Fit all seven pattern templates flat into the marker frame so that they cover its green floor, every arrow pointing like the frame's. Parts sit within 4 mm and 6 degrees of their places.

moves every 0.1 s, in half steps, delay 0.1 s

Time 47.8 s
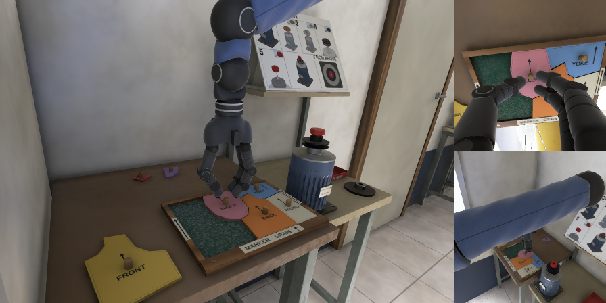C519 R505566383503600501593497536018t500479677i515520679m485519678e585425425

R435482569501530502500e483502492
R421492583501534502500e472516490
R415496589501536502500e466526489
R414496592502538503500e462530486
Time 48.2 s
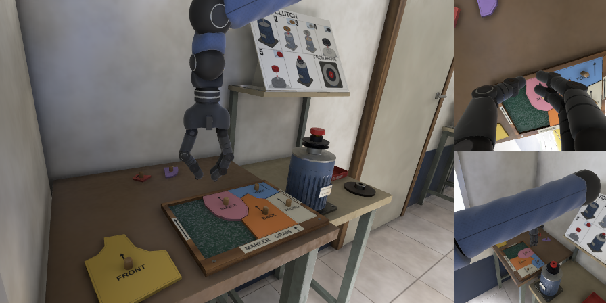C519 R490563399503600500599497515018t500479677i515520679m485519678e581425423

R414496592502538503500e454530480
R418498590502538503500e449532476
R421500583502536503500e444538472
R433504573502532503500e449538474
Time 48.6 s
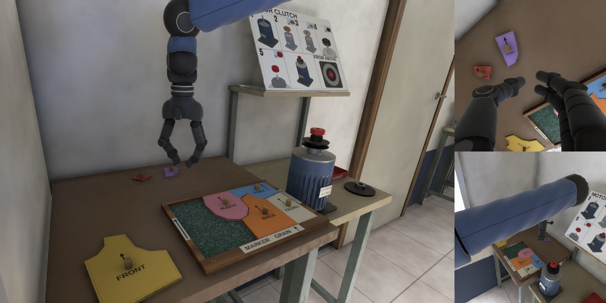C519 R472563419502600499599498487018t500479677i515520679m485519678e572431419

R448510556502524503500
R463516539504516502500
R480518520504508502500
R493516507504504502500
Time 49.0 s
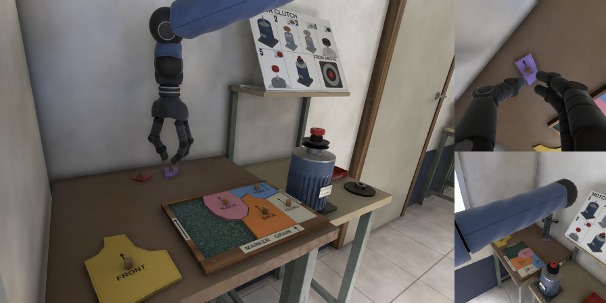C519 R462567430501600499596499471018t500479677i515520679m485519678e562437414

R500510500
R502506499
hold
R501498497
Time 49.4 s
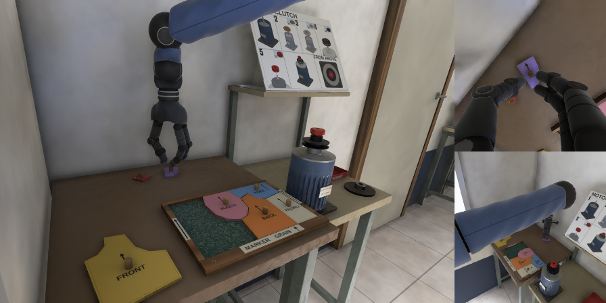C519 R461569431500600500595500470018t500479677i515520679m485519678e561439413

hold
hold
R501504497
R501514497
R501522494
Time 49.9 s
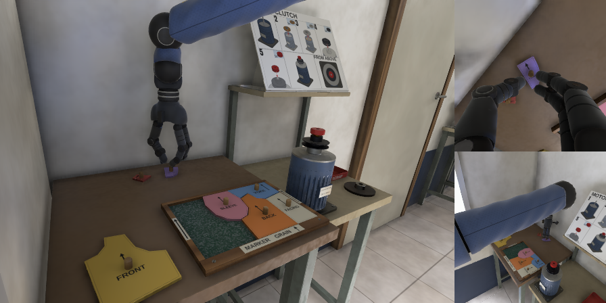C519 R461569431500600500596500470018t500479677i515520679m485519678e561440413

R501524497t500505500i500495500m500495500
R501520497t500506500i500494500
R502512496t500506500i500494500m500495500
Rt500506500i500493500m500494500
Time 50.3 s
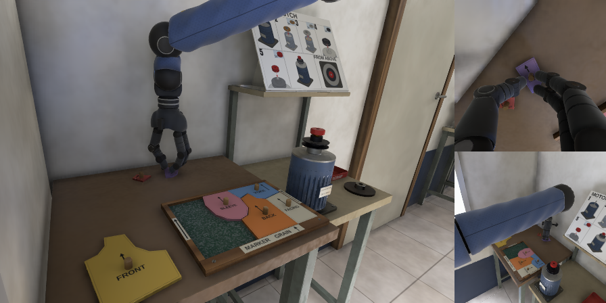C519 R461575431500600500595500470011t500483677i515517679m485516678e560443413

Rt500501500i500497500m500494500
R501498497i500499499m500494500
Rt500504498i500496498m500499499
Rt500507498i500494498m500498499
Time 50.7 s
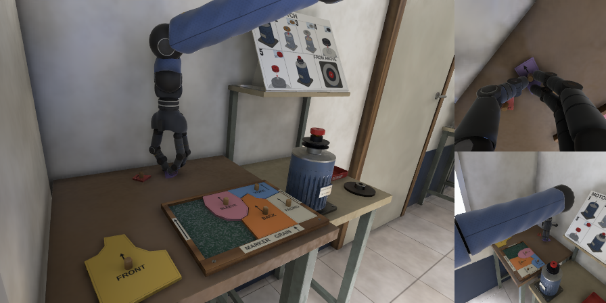C519 R461575430500600500595500470005t500485678i515514679m485510678e560444413

Rt500508497i500492497m500498498
hold
hold
R501492497i500492498
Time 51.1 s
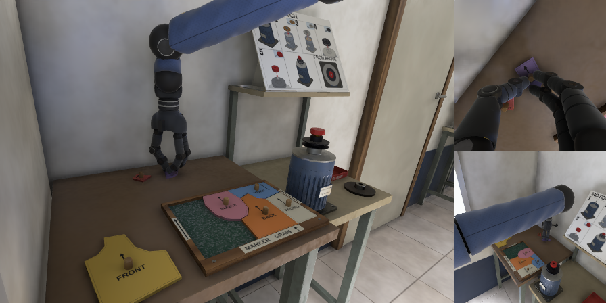C519 R461575430500600500595500470001t500487677i515514679m485508677e560444413

R501486497
R501472497
R501462497
R501460497
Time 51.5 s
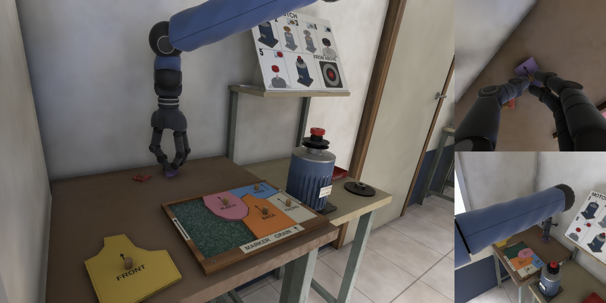C519 R461573430500600501596500470001t500487677i515514679m485507676e561442413

R501466497
R501478497
hold
R501498497
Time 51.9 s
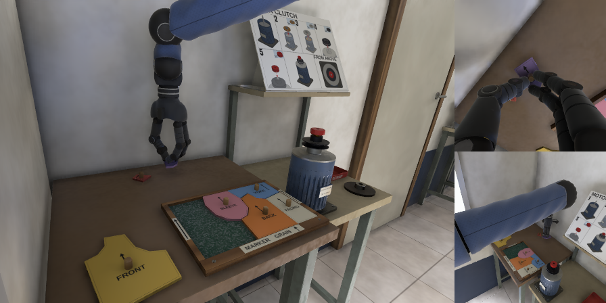C519 R461567430500600501596501470001t500487677i515514679m485507676e562438414

hold
hold
R503490491
R506484484
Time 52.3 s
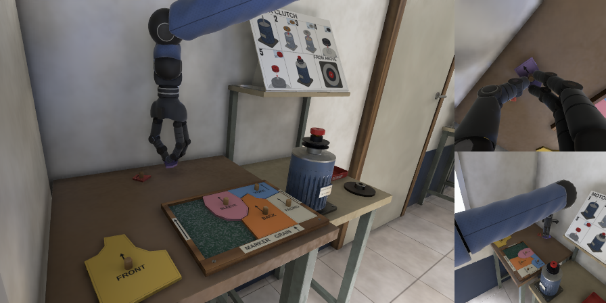C519 R461567430500600500596500470001t500487677i515514679m485507676e562438413

R512482463500496500500
R519484437499494498500
R526488411499492498500e511484505
R531492398499490498500
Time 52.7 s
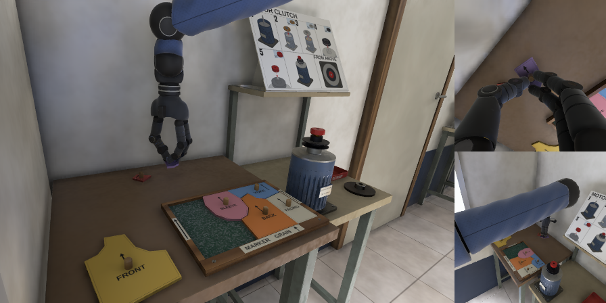C519 R463564423500600500596500473001t500487677i515514679m485507676e564436415

R535496389501490497500
R537498385499490496500
R535496386498490497500
R534498387498490497500
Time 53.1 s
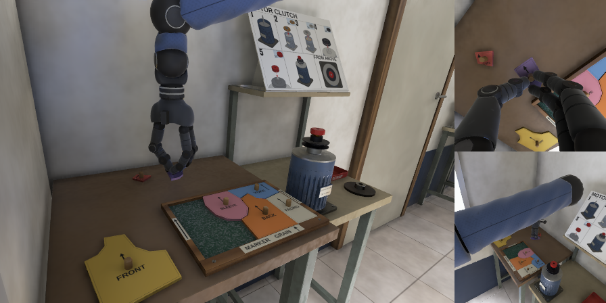C519 R471563401501600501598499480001t500487677i515514679m485507676e567432416

R532502395498490497500e487500492
R527506406498490497500e483500489
R520512429
R515520450499496498500
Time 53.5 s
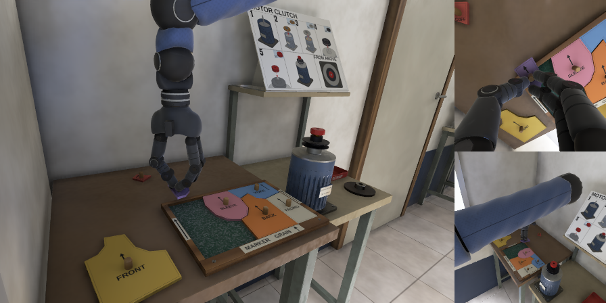C519 R477564379503600501599497487001t500487677i515514679m485507676e566431415

R509524470
R505522485
R501516494
R501508497
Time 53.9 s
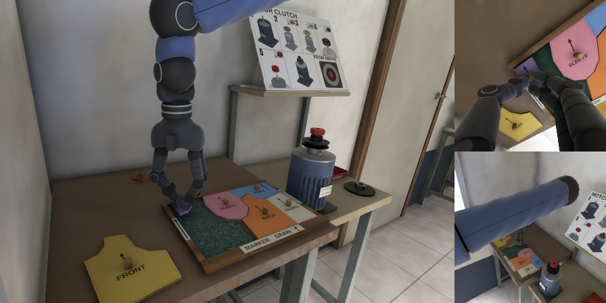C519 R480569372503600500599497488001t500487677i515514679m485507676e564434414

hold
R501498497t500505498i500491496
hold
hold
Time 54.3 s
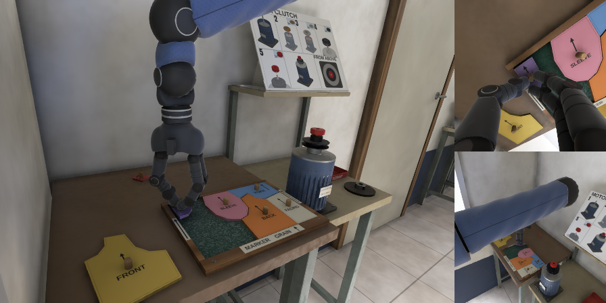C519 R480571372503600500599497489001t500487677i515514679m485507676e563435414

R501498497
R501502497500498500500
R499506498
R499506498
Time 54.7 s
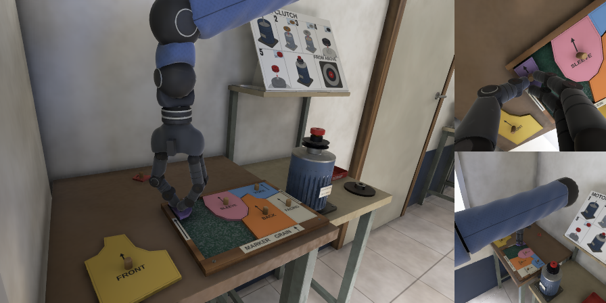C519 R480571372503600500599497489001t500487677i515514679m485507676e563436414

R501506497
R501504497
R499502498
R496498501
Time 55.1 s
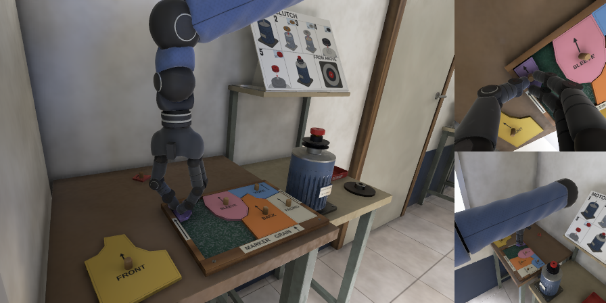C519 R479573372503600500599497489001t500487677i515514679m485507676e563437414

R497498499
hold
hold
R501498497t500503499i500496498
R501500497t500501500i500499500
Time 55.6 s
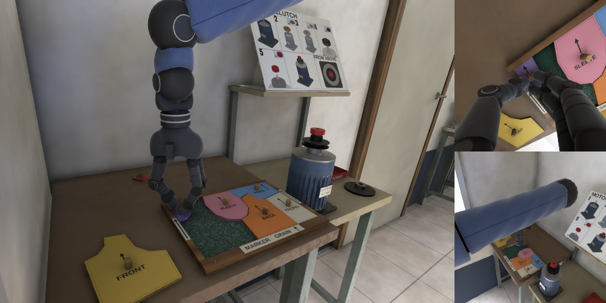C519 R479573373503600500599497489001t500487677i515514679m485507676e563437414

Rt500498500i500501500m500502500
Rt500497500i500502500m500503500
Rt500495500i500503499m500505500
Rt500494500i500504499m500506501
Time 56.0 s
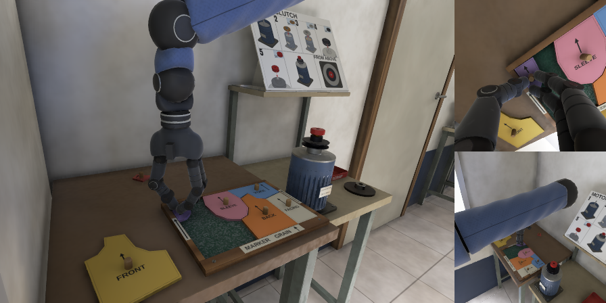C519 R479573373503600500599497489004t500486677i515516679m485509676e563437414

Rt500493500i500503499m500506501
Ri500500499m500505501
Rt500493501i500501500m500506501
R501490497
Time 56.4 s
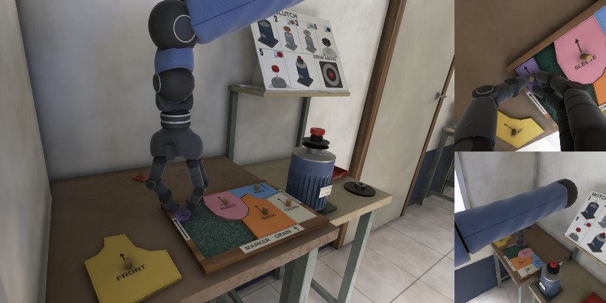C519 R479573373503600500599497489014t500481676i515519678m485515677e563437414

R499480496
R497466492501504502500t500500501
R496458486501510502500t500502500
R488458467500524500500t500503500
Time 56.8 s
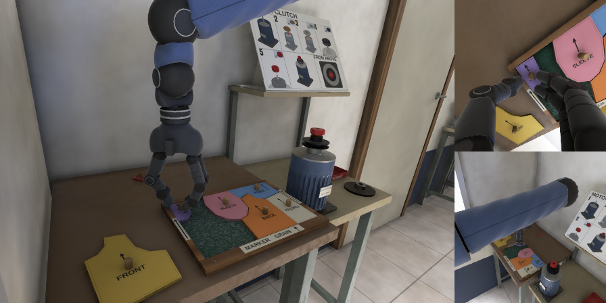C519 R479570372503600500599497488021t500476677i515520678m485519678e563435414

R480468444502540499500
R472482420503558501500e457514471
R465492406502570503500e452524467
R462496398502576503500e446534461
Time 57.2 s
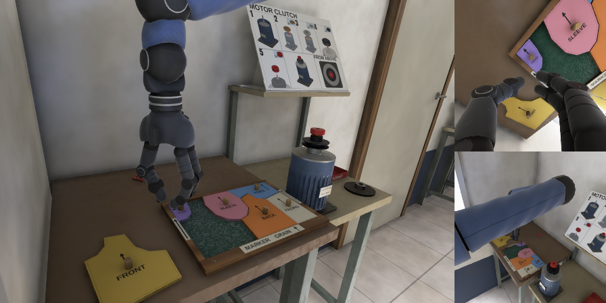C519 R475564362502600500592498461018t500479677i515520678m485519678e559435411

R465500399501576502500e442534455
R466502405499572503500e444504451
R470504417499562503500e450500454
R479510435501548502500
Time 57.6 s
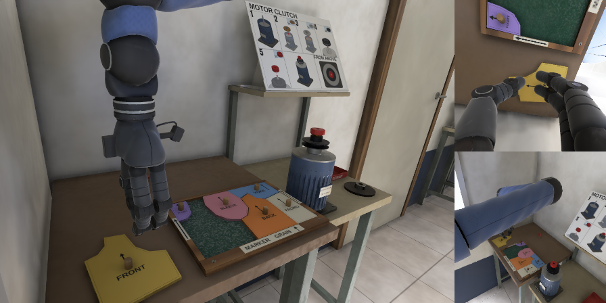C519 R467564342501600500559500419018t500479677i515520678m485519678e547439401

R486516454500534500500
R492518474498520501500
R497518488
R499512496
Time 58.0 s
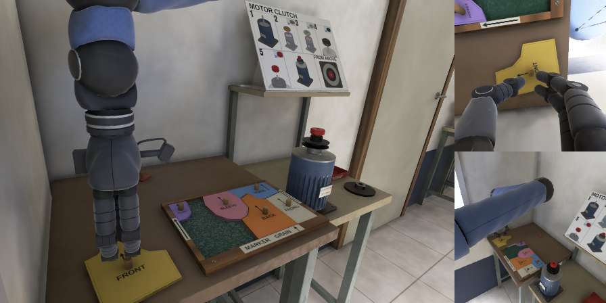C519 R463567331500600500535500406018t500479677i515520678m485519678e540442396

R501506497
hold
hold
hold
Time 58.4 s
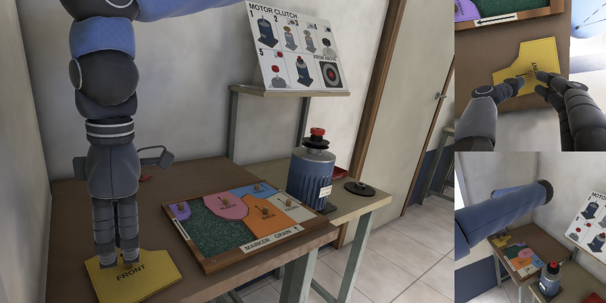C519 R463569331500600500534500406018t500479677i515520678m485519678e540444395

R499506498
R499514498
R501524497
R501526497t500505500i500495500m500496500
R501520497t500506500m500495500
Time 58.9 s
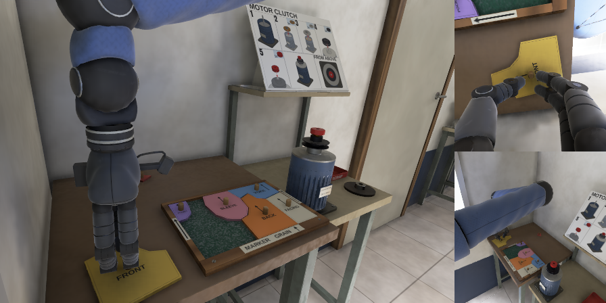C519 R463572331500600500534500406018t500479677i515520678m485519678e540446395

R501510497t500506500i500494500
Rt500506500i500494500m500495500
R501502497t500506500i500499500m500495500
Rt500503499m500495500
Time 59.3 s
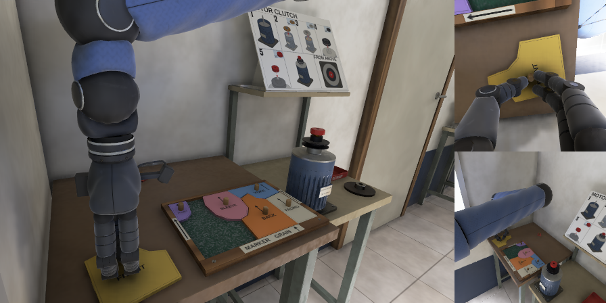C519 R463575331500600500534500406007t500485677i515515679m485514678e540448395

Rt500500499i500500499m500495500
Rt500502499i500497499m500500499
Rt500506498i500495498m500499499
Rt500508498i500494499m500498499
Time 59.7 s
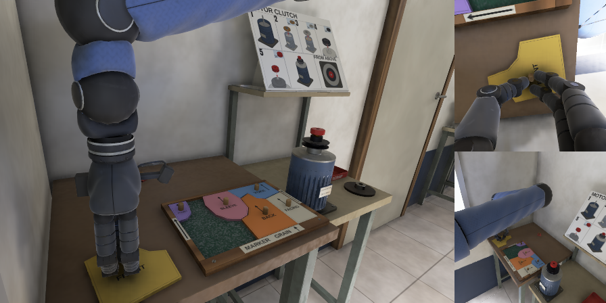C519 R463575331500600500534500406004t500486677i515516678m485509677e539448395

Ri500494498
Rt500506498
R502500496
R502498496
R501498497
hold
R501494497
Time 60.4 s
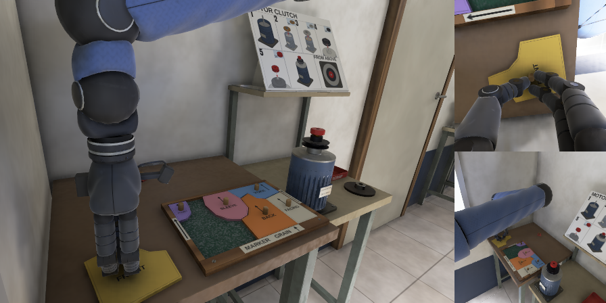C519 R463575331500600500534500406001t500489677i515516679m485507677e540448395

R501486497
R501474497
R501466497e501474502
R501464497e502474499
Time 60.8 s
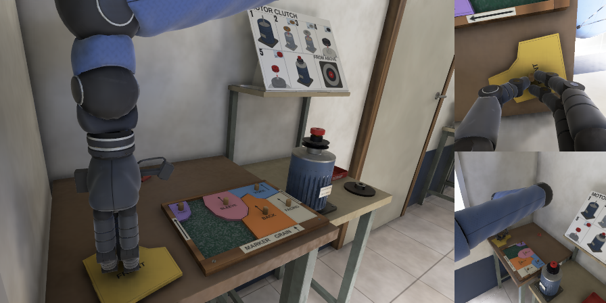C519 R463573331500600500534500406000t500489677i515516679m485507677e540447395

R501466497
R502482496
R497486499
hold
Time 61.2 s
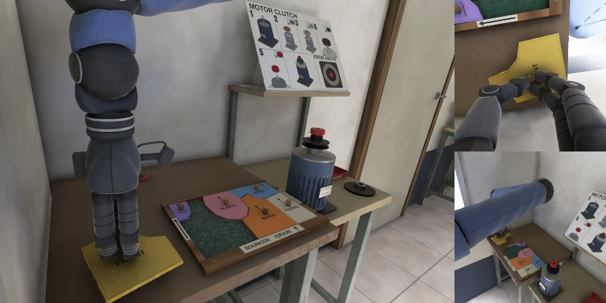C519 R463567331499600500534500406000t500489677i515516679m485507677e541442396

hold
R503490501500502500500
R512484507
R528482520500504500500e524480522
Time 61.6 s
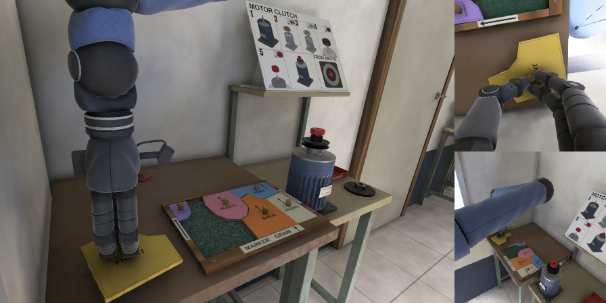C519 R463567331500600500534500406000t500489677i515516679m485507677e541442396

R545484532500506500500i500492498e532458527
R564488546500510500500e549462542
R576490558500512500500e566482557
R585498564499512498500e579500565
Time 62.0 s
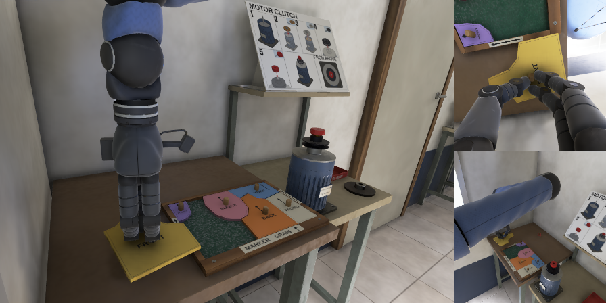C519 R472563338499600500530500404000t500489677i515516679m485507677e548434402

R583496565499512498500e581500562
R576502558499510498500e577506555
R566506550500510500500e568510546
R551516538502508499500e551510534
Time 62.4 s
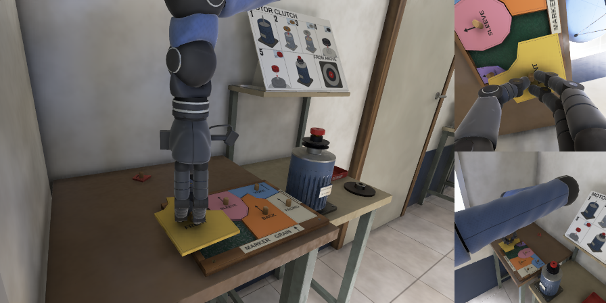C519 R489564352499600499521499402000t500489677i515516679m485507677e565434415

R536522526501506497500
R520524513
R509520506
R502514499
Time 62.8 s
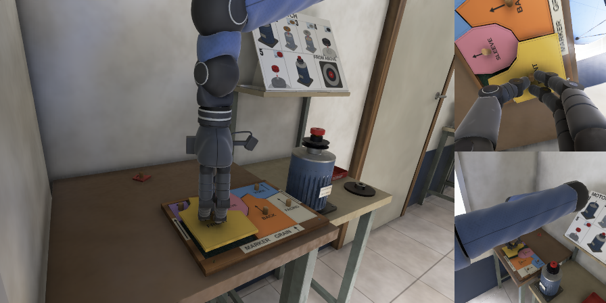C519 R498568358500600499517499401000t500489677i515516679m485507677e573437420

R502508496
hold
hold
R499498498
